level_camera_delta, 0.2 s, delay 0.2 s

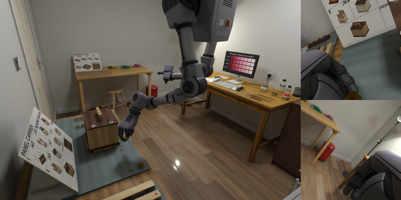R 156 437 1478, 5 95 32, 7 -32 94, 12, tips 15 34 124, 22 60 125, 5 61 126, -11 40 66, -27 38 60. L -122 547 756, 0 100 1, 58 0 82, 19, tips 15 -29 124, 22 -62 125, 5 -63 125, -12 -41 57, -28 -39 52. Base. Camera 669, 1 39 92, 100 -2 0

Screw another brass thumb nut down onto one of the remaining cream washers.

R500500500500500500501t500500500i500500500m500499500r500500499l500500500 L446429541499476500485t501487496i499507498m500506498r500500500l500500500 B500500500
